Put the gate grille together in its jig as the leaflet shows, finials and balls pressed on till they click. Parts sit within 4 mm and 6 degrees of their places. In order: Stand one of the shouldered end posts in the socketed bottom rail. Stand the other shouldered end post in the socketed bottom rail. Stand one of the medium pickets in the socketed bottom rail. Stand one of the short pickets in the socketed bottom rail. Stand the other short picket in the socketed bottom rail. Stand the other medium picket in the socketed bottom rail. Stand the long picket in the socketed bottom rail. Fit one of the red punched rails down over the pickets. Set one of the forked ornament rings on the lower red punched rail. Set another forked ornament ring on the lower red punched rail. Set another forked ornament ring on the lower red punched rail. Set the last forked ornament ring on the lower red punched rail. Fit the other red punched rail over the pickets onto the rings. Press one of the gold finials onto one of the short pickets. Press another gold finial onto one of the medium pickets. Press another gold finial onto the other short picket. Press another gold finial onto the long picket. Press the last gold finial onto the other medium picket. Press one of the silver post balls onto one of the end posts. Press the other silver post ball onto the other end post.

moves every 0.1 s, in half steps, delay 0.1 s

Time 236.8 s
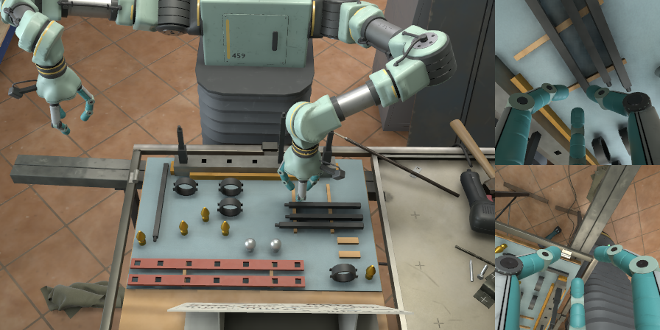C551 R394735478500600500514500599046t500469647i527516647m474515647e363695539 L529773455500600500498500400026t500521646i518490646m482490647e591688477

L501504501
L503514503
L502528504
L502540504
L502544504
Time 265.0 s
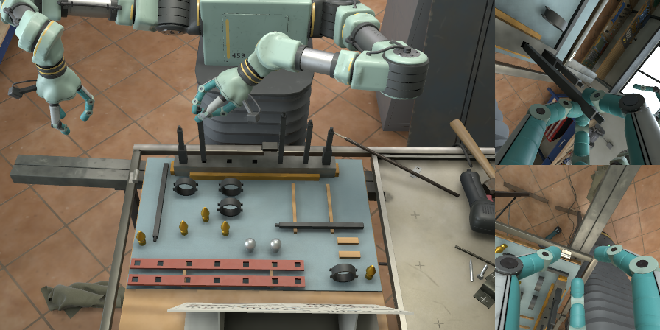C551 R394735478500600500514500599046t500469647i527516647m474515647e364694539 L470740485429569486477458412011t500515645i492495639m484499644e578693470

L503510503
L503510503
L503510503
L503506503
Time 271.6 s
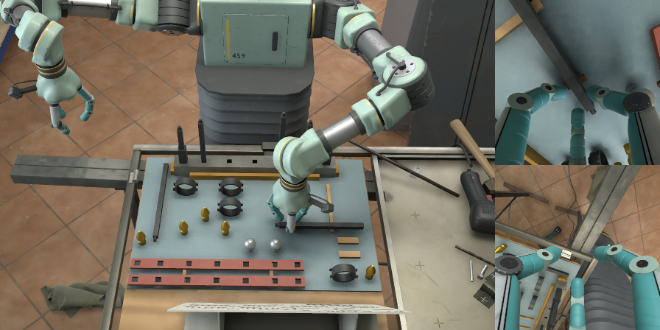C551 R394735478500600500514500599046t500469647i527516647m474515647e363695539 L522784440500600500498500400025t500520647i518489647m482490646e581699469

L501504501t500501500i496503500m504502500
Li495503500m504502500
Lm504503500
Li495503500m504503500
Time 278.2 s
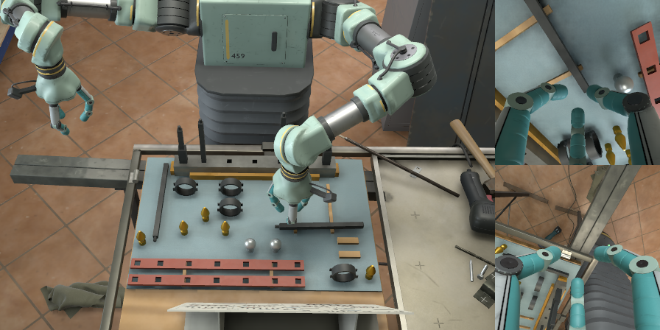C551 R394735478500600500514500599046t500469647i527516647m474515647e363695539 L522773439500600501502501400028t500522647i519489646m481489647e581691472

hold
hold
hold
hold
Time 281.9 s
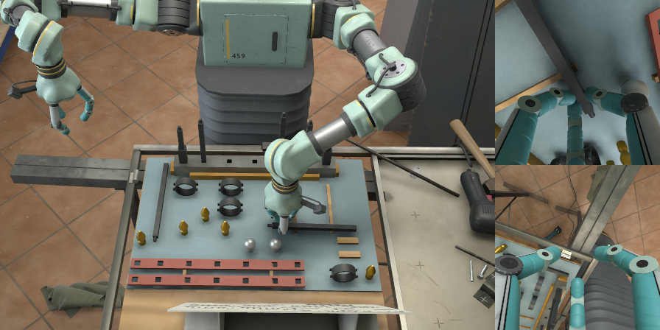C551 R394735478500600500514500599046t500469647i527516647m474515647e363695539 L518784439500600500502500400009t500519646i510493644m496493645e577699469

Lt500503499i502499499m497499499
hold
Lt500500499
Lt500499501i504498502m490496501
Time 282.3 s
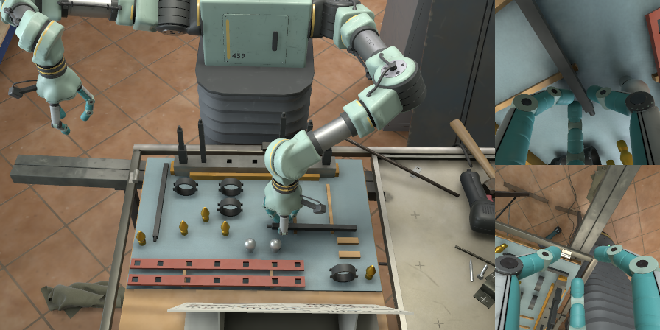C551 R394735478500600500514500599046t500469647i527516647m474515647e363695539 L518784439500600500502500400014t500522645i512493643m494492644e577698469

Li505497503m489497502
Li506497503m490497502
Lt500500501
Li503499501m497499501
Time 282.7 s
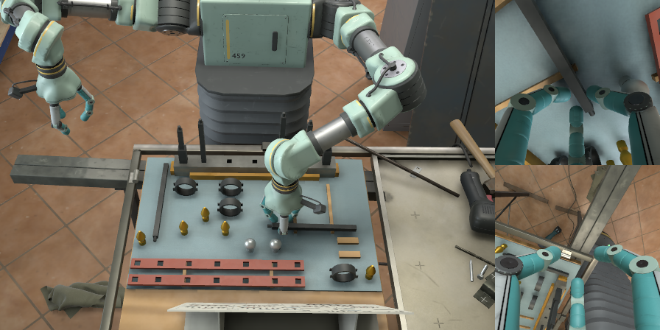C551 R394735478500600500514500599046t500469647i527516647m474515647e363695539 L518784439500600500502500400024t500521646i517490646m484489646e577698469

hold
Lt500501500
Lm499500500
hold
L503498503
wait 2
L503500503500504500500
L503502503500510500500t500496500i496502500m503502500
L503504503t500495500m504503500
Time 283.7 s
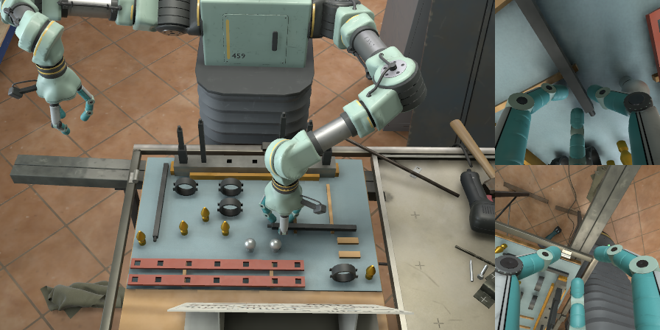C551 R394735478500600500514500599046t500469647i527516647m474515647e363695539 L518784439500600500501500400027t500522646i519489647m481489647e577699469

L503504503i496503500
Lt500501500i496503500m504503500
Lt500502500i496503500m505503500
Li495503500
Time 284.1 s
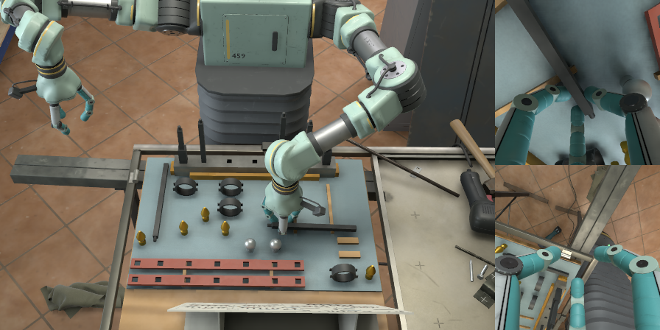C551 R394735478500600500514500599046t500469647i527516647m474515647e363695539 L518785439500600500497500400019t500519647i514492647m485492647e577699468

Li495503500m505503500
Li495503500m505503500
Li499501500m505503500
Li500500499m506503499
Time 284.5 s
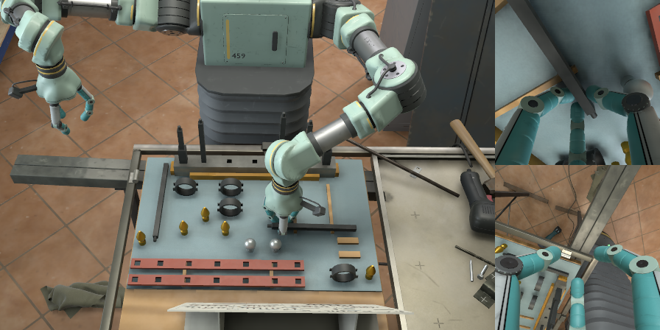C551 R394735478500600500514500599046t500469647i527516647m474515647e363695539 L518785439500600500497500400012t500521647i509494647m490494647e577699468

Li498501499m504503499
Lt500489495i485509491m512508491
Lt500479489i474515481m522514481
L504490501t500472484i468519472m529518472
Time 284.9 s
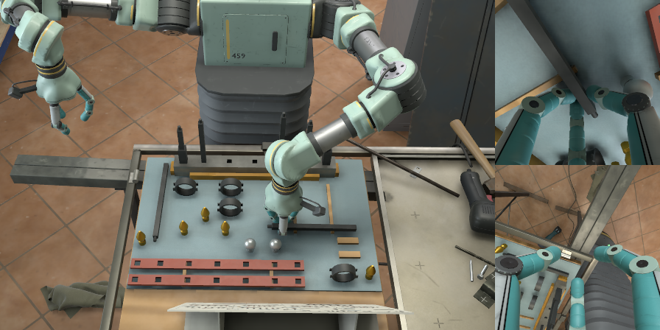C551 R394735478500600500514500599046t500469647i527516647m474515647e363695539 L518785439500600500497500400006t500520646i506496646m495496646e577699468

L507478501
L511458502500500503500t500474485i471517473m529517473
L516442504499500504500
L521428504500500506500
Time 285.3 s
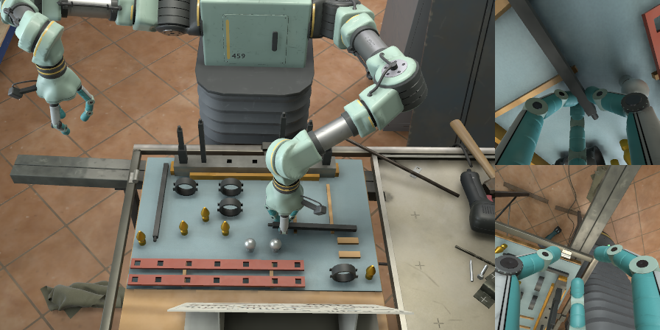C551 R394735478500600500514500599046t500469647i527516647m474515647e363695539 L519782439499600500497500400004t500518646i505497645m495497645e579696470

L527420501500500506500
L535414500500500506500
L542412502500500506500
L551412501500500506500
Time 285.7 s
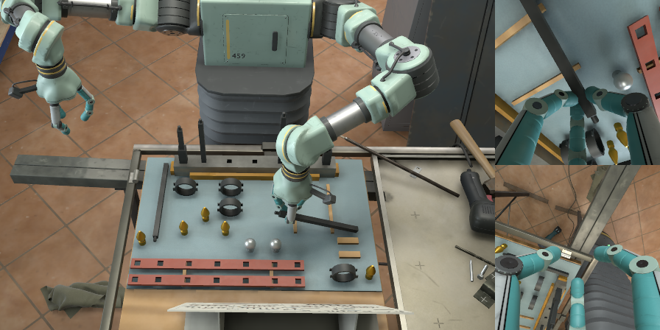C551 R394735478500600500514500599046t500469647i527516647m474515647e363695539 L523770439496600500497500400004t500518646i505497645m495497645e585690474

L562414501500500506500
L572416499500500506500
L582420500500500508500
L588428500500500514500
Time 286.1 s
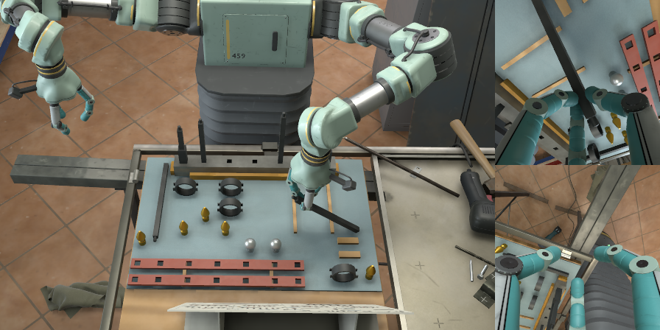C551 R394735478500600500514500599046t500469647i527516647m474515647e363695539 L532757439492600500497500400004t500519646i505497645m495497645e595684480

L588438500501500523500
L588446500501500534500
L583450499501500542500
L581446499501500548500
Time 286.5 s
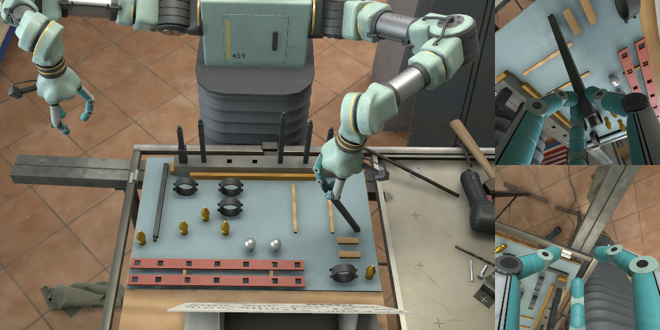C551 R394735478500600500514500599046t500469647i527516647m474515647e363695539 L545747438479598501497500400004t500519646i505497645m495497645e611686489

L576440501500500550500
L576430501502500551500
L574420501502500551500
L568416501501500548500
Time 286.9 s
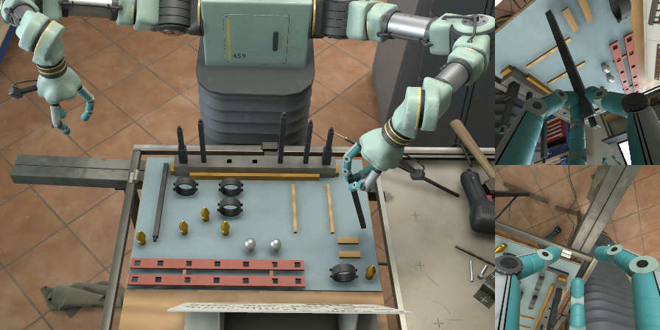C551 R394735478500600500514500599046t500469647i527516647m474515647e363695539 L557737438453588501497500400004t500519646i505497645m495497645e623692498

L557422501500500541500e528512529
L542440502499500530500
hold
hold
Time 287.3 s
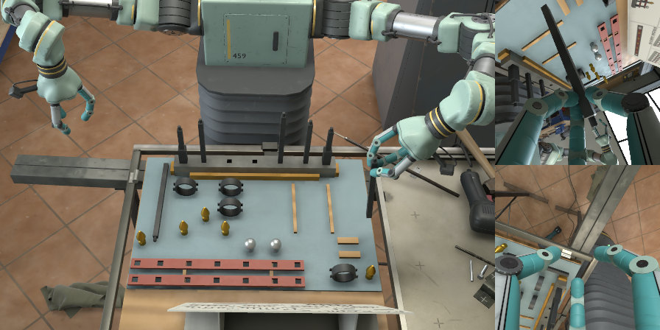C551 R395735478500600500514500599046t500469647i527516647m474515647e363695539 L565726438435576502497500400004t500518646i505497645m495497645e628694503

L502492504
hold
hold
hold
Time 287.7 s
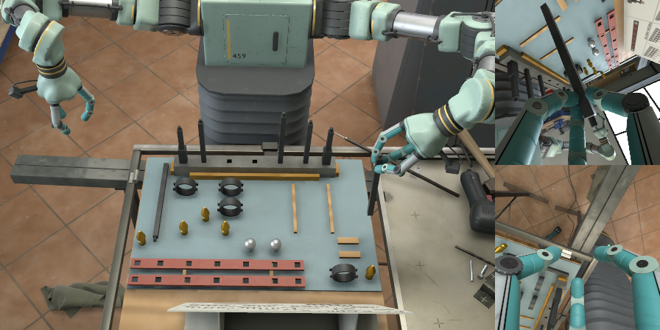C551 R394735478500600500514500599046t500469647i527516647m474515647e363695539 L566725438434575502497500400004t500519646i505497645m495497645e628694503

hold
hold
L497498503
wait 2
L500496503
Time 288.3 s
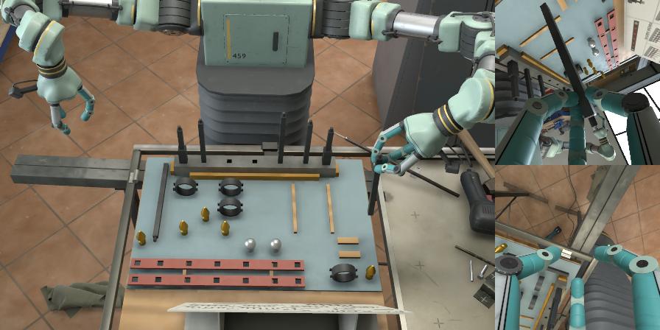C551 R394735478500600500514500599046t500469647i527516647m474515647e363695539 L566725438434575502497500400004t500518646i505497645m495497645e628694503

hold
hold
L486496512499508499500
L468496519498518496500
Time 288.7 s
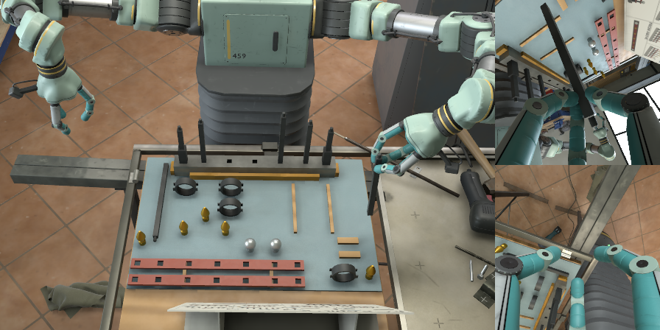C551 R394735478500600500514500599046t500469647i527516647m474515647e363695539 L566725438434575502497500400004t500519646i505497645m495497645e628694503

L446496531498530493500
L430496539497538492500
L419496545497544489500
L417496548497546489500
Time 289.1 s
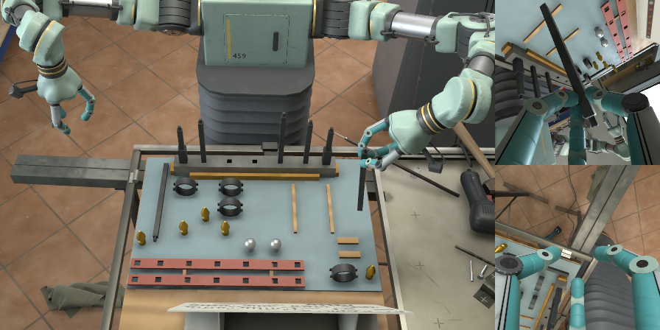C551 R394735478500600500514500599046t500469647i527516647m474515647e363695539 L556725443438578513478499402004t500518646i505497645m495497645e623691498

L415496549498548490500
L415496549498548493500
L415498549500548494500
L415498549500548494500e434476454
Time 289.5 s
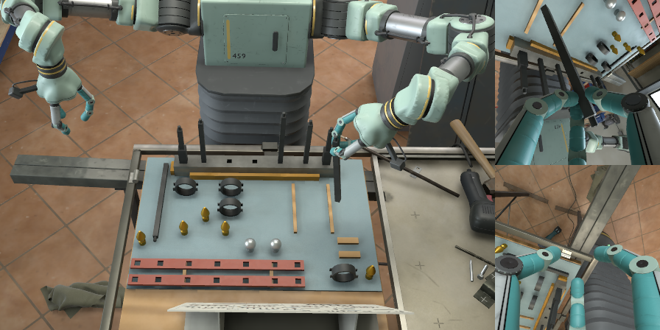C551 R394735478500600500514500599046t500469647i527516647m474515647e363695539 L542725451448581527453500412004t500518646i505497645m495497645e615688492

L415498549501548496500e428476454
L415496549501548499500e424480453
L415496549503548500500e418484453
L415498549504550501500e412488453
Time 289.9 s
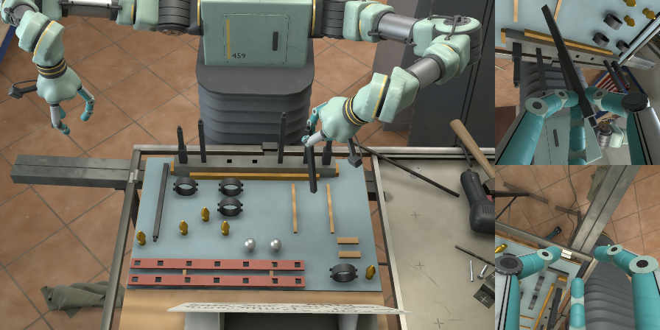C551 R394735478500600500514500599046t500469647i527516647m474515647e363695539 L529725459459581541432502427004t500518646i505497645m495497645e604684485

L415498549506550500500
L415498549506548503500
L415498549507548504500
L417498551509548505500
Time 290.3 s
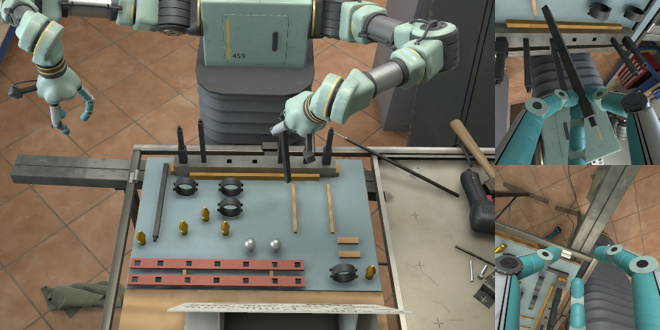C551 R394735478500600500514500599046t500469647i527516647m474515647e363695539 L515725467471580553414503449004t500518646i505497645m495497645e589683478

L417498551511546505500
L417498551513546507500
L417500551514546508500
L417500551513546510500
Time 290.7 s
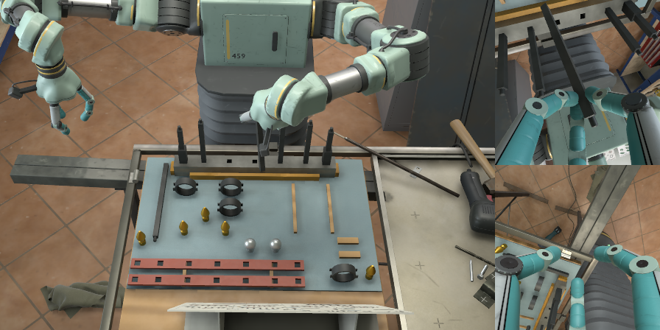C551 R394735478500600500514500599046t500469647i527516647m474515647e363695539 L502725475484575564404503473004t500519646i505497645m495497645e573684473

L419502548513542510500
L428506545512538508500
L444514536510530507500
L464524527507522504500
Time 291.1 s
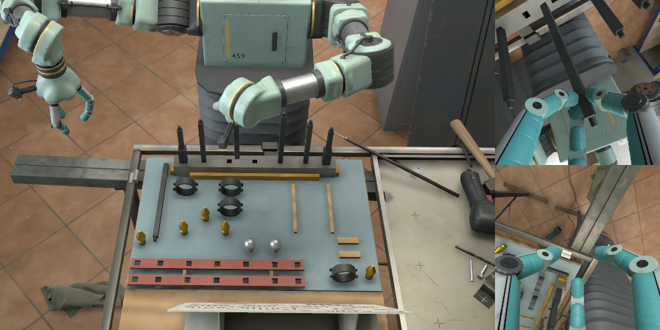C551 R394735478500600500514500599046t500469647i527516647m474515647e364695539 L490726482497570571400500495004t500519646i505497645m495497645e556686470

L481528515
L495528509
L502518504
hold
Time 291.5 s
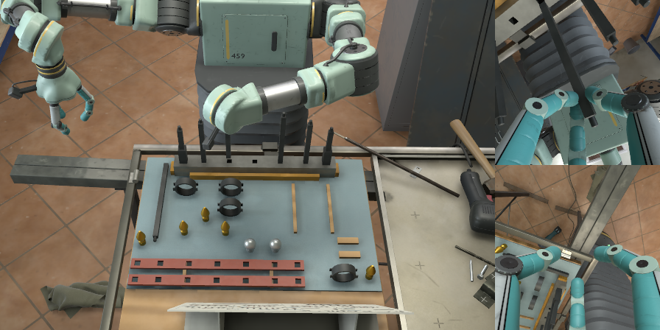C551 R394735478500600500514500599046t500469647i527516647m474515647e364694539 L487731483500568573400499500004t500518646i505497645m495497645e553690469

hold
hold
hold
hold
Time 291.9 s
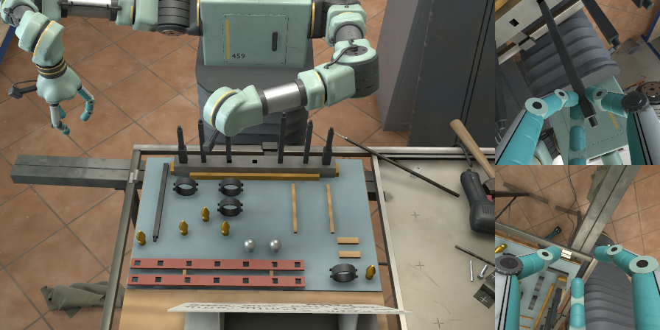C551 R394735478500600500514500599046t500469647i527516647m474515647e364695539 L487732483500569573400499500004t500518646i505497645m495497645e553690469

hold
L506496503
hold
hold
hold
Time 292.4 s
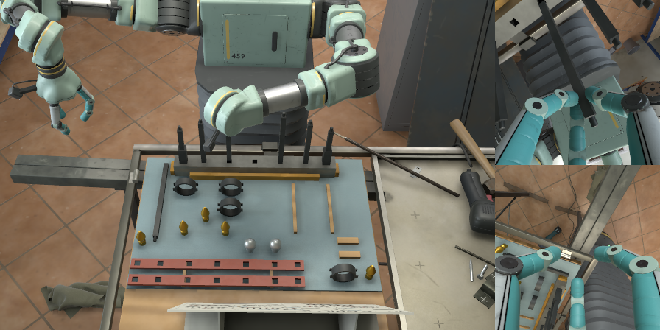C551 R394735478500600500514500599046t500469647i527516647m474515647e364695539 L487732483500569573400499500004t500518646i505497645m495497645e553690469

hold
L503500503
L503504503
L503508503
L503508503
L503510503
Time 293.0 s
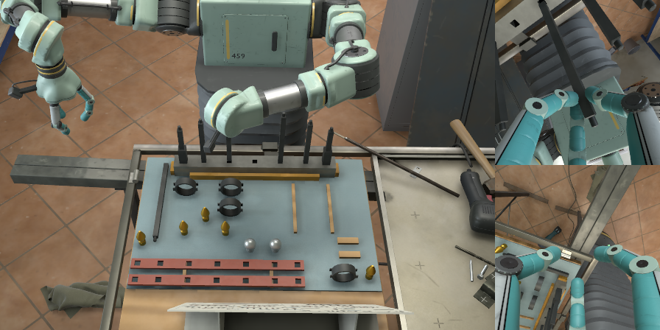C551 R394735478500600500514500599046t500469647i527516647m474515647e364695539 L488733483500569573400499500004t500518646i505497645m495497645e553691469

L502510504
L502512504
L502510504
hold
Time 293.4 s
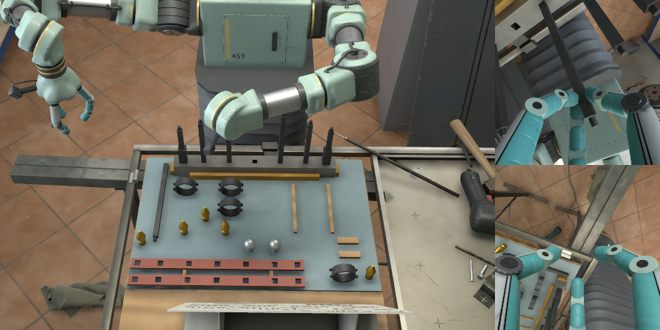C551 R394735478500600500514500599046t500469647i527516647m474515647e364695539 L487735483500569573400499500004t500518646i505497645m495497645e553692468

hold
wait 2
L503502503e494500500
L504508501501500501500e493502499
L504514501
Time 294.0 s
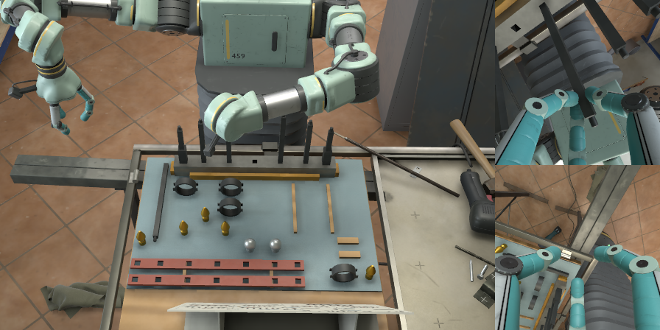C551 R394735478500600500514500599046t500469647i527516647m474515647e364694539 L487736483500569573400499500004t500518646i505497645m495497645e553692468

L504520501
L503524503
L503526503
L503524503
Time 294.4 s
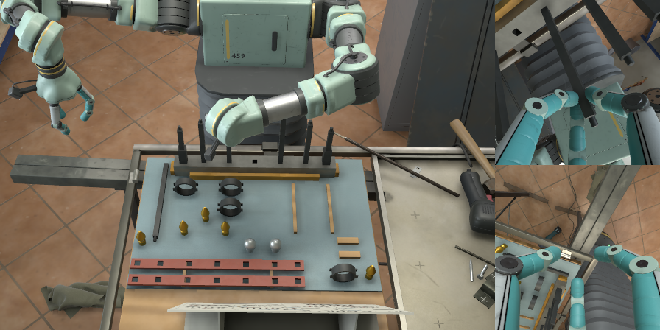C551 R394735478500600500514500599046t500469647i527516647m474515647e364694539 L488739483499568573400499500004t500518646i505497645m495497645e553694468

L503520503500500500500t500480490i477514482m523513482
L503512503t500493497i492505495m508505495
Lt500501500i501500500m499500500
Lt500502500i502499500m498499500
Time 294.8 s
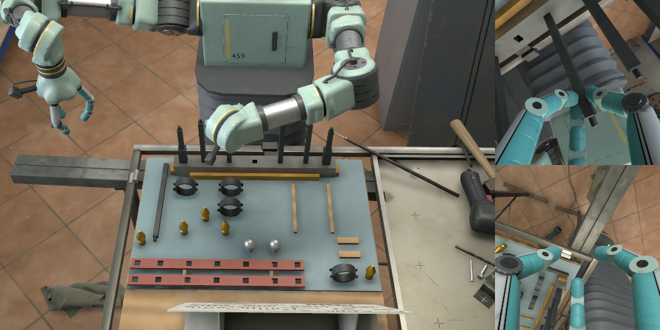C551 R394735478500600500514500599046t500469647i527516647m474515647e364694539 L488743483499568573400499500005t500519646i505496645m495496646e553696467

Lt500503499i502499499m498499499
Lt500503499i503498499m497498499
Lt500511500i514492501m486492501
Li514492501m486492501
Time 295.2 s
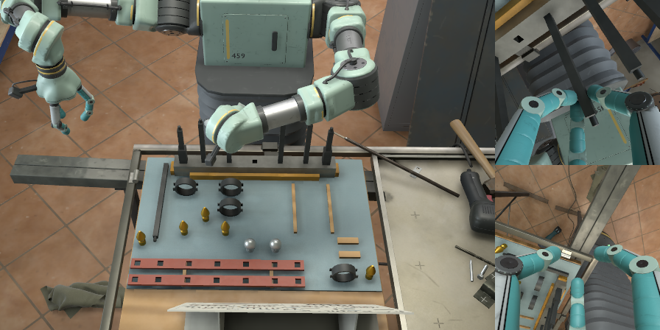C551 R394735478500600500514500599046t500469647i527516647m474515647e364694539 L488743483499568573400499500013t500523646i508495645m492495645e553696467

Lt500505501i512493501m488493501
Lt500498501
Lt500495500m497499500
L504498504t500496500i502500501
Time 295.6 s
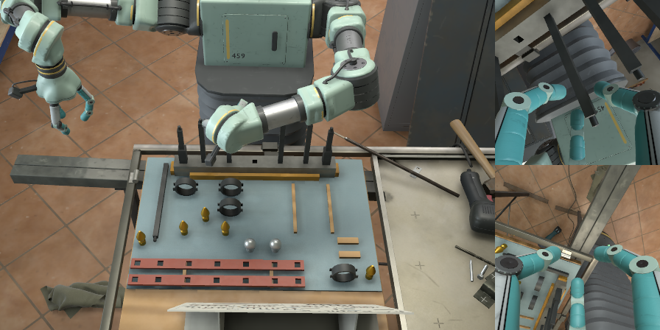C551 R394735478500600500514500599046t500469647i527516647m474515647e364694539 L488743483499568573400499500037t500530647i521487646m478487646e553696467

L506498503
hold
hold
hold
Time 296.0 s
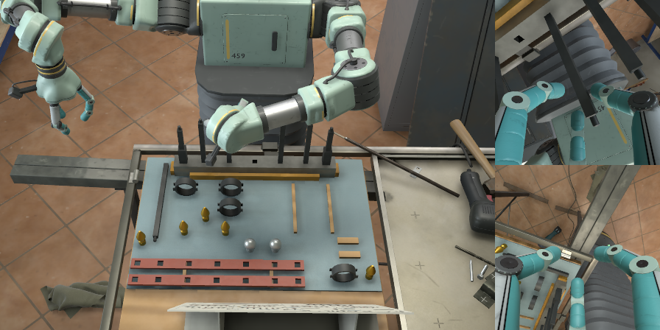C551 R394735478500600500514500599046t500469647i527516647m474515647e364694539 L488743483499568573400499500036t500527647i523487647m478487646e554696467

hold
R514506494500510500500t500505500i495497500m504498500 L503484503
R525514485500520500500 L503468503
R540528472500532500500t500505500m504498500 L506444503
R550536462500542500500t500505500i495497500m504497500 L510426501499498499500t500504500i503498500m496498501
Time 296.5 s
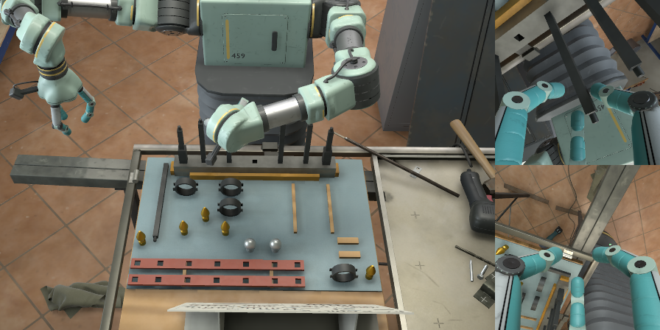C551 R396737476500600500520500598038t500473647i523513647m476514647e364694536 L488740483499568573400499500036t500527647i523487647m478487646e554694468

R558542456500548500500t500501500i499499500m501499500 L525422496496492493500i504498500
R562544454500550500500t500507497i491494496m509495496 L542428490491486489500t500504500m496498500
R564546453500552500500t500502500i498499500m502499500 L566450482487480482500
R564546453499552499500t500506498i492496497m507496497 L587472478481474477500
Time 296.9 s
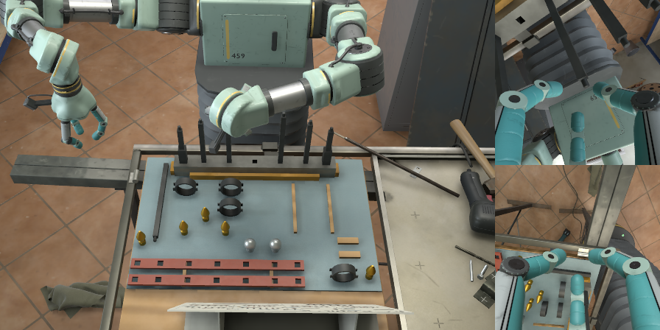C551 R405744469500600501544500590027t500478645i518510645m481511645e368695526 L492729482499570571400503495044t500531647i527485647m474485647e558686470

R564546453499552499500t500510496i488493494m511493494 L600488473478470474500
R564546453499552499500t500498501i502501501m498501501 L605494470477468472500
R564546453500552500500t500496502m495503503 L605496470477466472500
R562546451500552500500 L605498470477466472500e576464533
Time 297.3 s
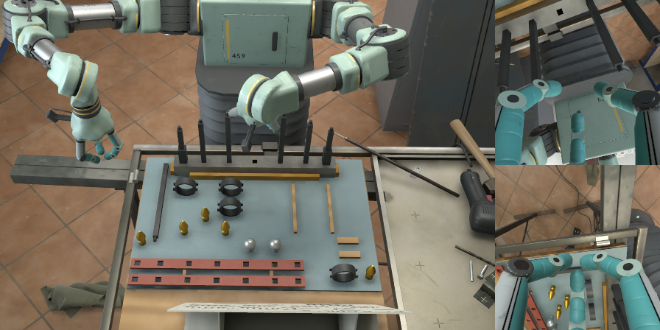C551 R415752461500600500568500573015t500483644i512507643m487507643e372697515 L507727476498578562404515478045t500531647i527485647m473485646e572679474

R562546451500552500500 L605498470477464472500e575466537
R562546451497552500500 L607498469477464475500e573468539
R561546453499552501500 L607498469475462477500
R562544451499552501500 L607498469477462478500
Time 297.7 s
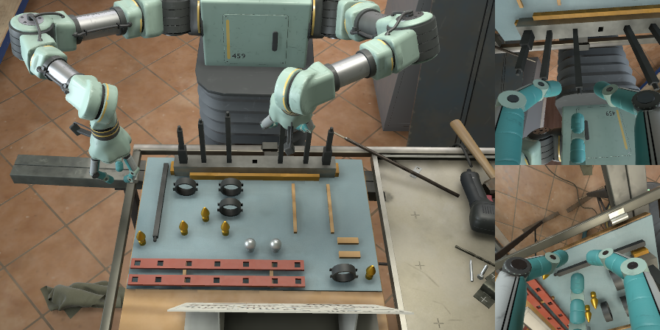C551 R424760453500600501586500551027t500478646i518510646m481511646e379700505 L523727471498586551413524457046t500531647i527485647m473485646e585674481

R562544451500552500500e552526433 L605498470475462480500
R564546453499552499500e553526438 L605498470477460481500
R562546454499552499500 L607498469475460482500
R559544454499550499500 L605498470477458484500
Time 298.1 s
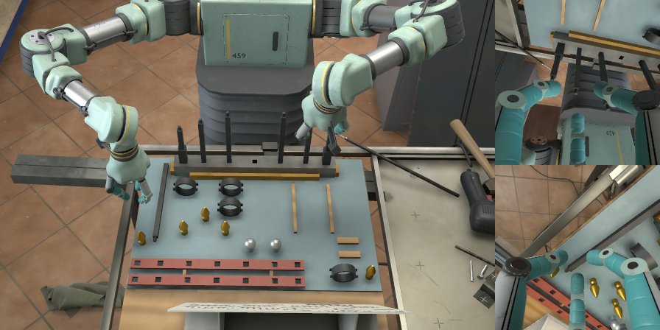C551 R434767445500600501597500524028t500478646i518511646m481511646e387704495 L540728465498592539428526436046t500531647i527485647m473485646e597672488

R551538460500544500500 L605496470476460485500
R541530468500536500500 L605498470477458487500
R528520479499524501500 L605498470477458487500
L605498470476458488500
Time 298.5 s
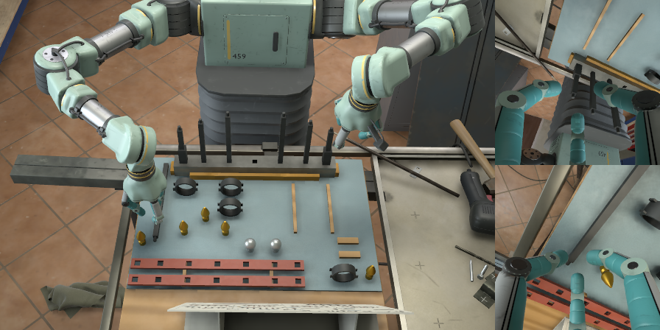C551 R442774438500600501600500501028t500478646i518511646m481511646e393708488 L557728459498596526447521418046t500531647i527485647m473485646e609672496

L602498470476458491500
L602498470476458491500
L602498470476456494500
L600498470477458495500
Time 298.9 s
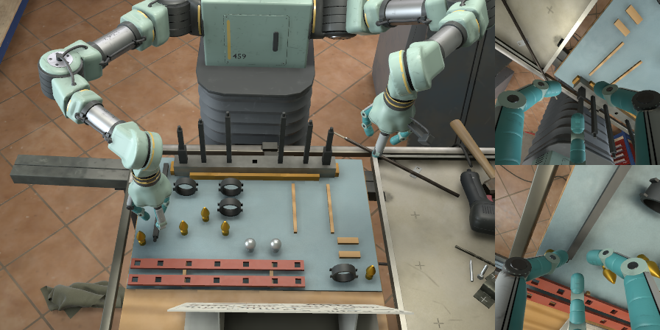C551 R443775437500600500600500497028t500478646i518511646m481511646e394709488 L574728453498599513469512406046t500531647i527485647m473485646e618675504

L587498475480462495500
L572498479484470496500
L545498487490480496500
hold
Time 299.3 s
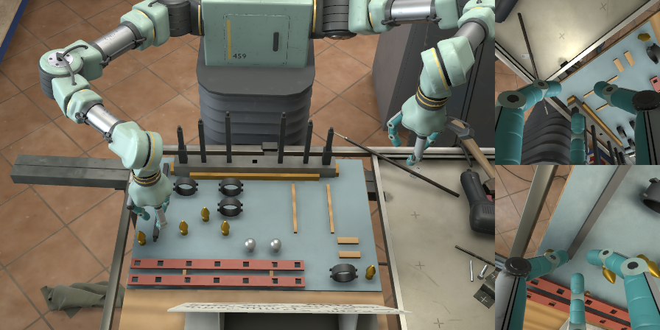C551 R443775437500600500600500497028t500478646i518511646m481511646e394709488 L588728448499600502489502401046t500531647i527485647m473485646e624677509

hold
L499496501499500499500
hold
hold
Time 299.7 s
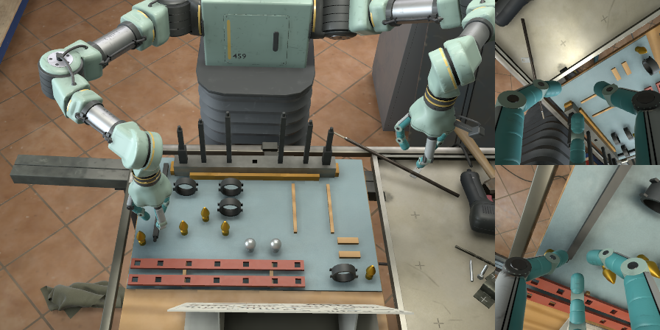C551 R443775437500600500600500497028t500478646i518511646m481511646e394709488 L590728448500600501492501400046t500531647i527485647m473485646e624678509

L499498504
hold
R497498503
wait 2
R497508503
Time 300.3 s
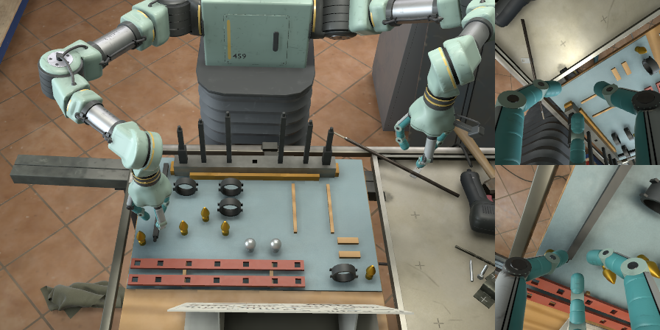C551 R443775437500600500600500497028t500478646i518511646m481511646e394709488 L590728448500600500491500400046t500531647i527485647m473485646e624678509

R500520503
R500534503
R500542503
R500544503499500499500
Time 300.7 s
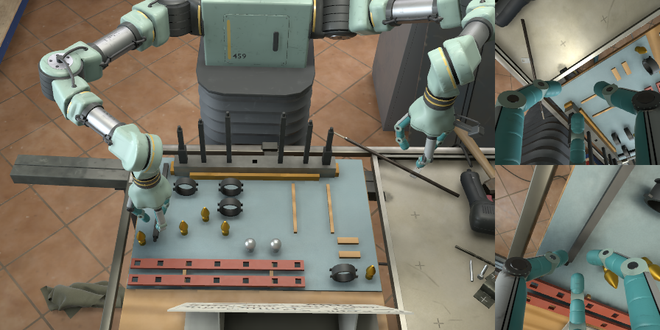C551 R443778437500600500600500497028t500478646i518511646m481511646e394711487 L590728448500600500491500400046t500531647i527485647m473485646e624678509

R499542501
R499534501
R499526501t500504500i497498500m503498500
R500516503t500505500i496498500m504498500
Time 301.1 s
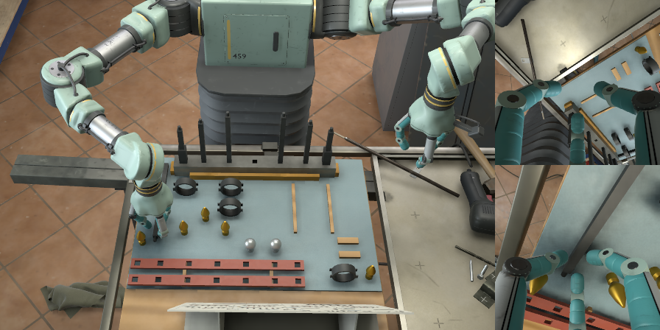C551 R443785437500600500600500497028t500478646i518511646m481511646e394715487 L590728448500600500491500400046t500531647i527485647m473485646e624678509

R500508503
Rt500505500i496498500m504498500
Rt500505500i496498500m504498500
Rt500499500i495497500m504497500
